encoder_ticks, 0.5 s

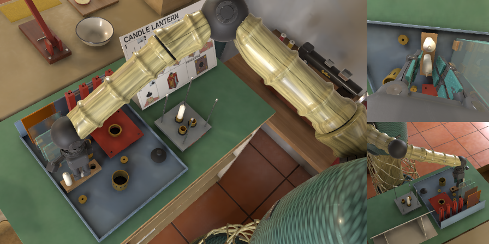R joints 109 1 53 87 -65 -57 4, 724 181 80, 0 0 -100, 93 -38 0, 35. Torso joints 724. Base. Camera 356 394 1056, 19 -50 -85, -79 -59 17
3288,2058,2653,3039,1310,1399,2098,35,724,0,0,2048

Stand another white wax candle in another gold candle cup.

3289,2058,2652,3040,1311,1400,2097,9,724,0,0,2048
